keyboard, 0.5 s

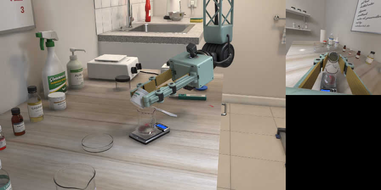R 0 276 751, -75 21 -63, -64 0 77, 44. Camera 404, 0 34 94, 100 1 0

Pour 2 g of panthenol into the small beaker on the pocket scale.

> d1 f1 k2 j3 x6
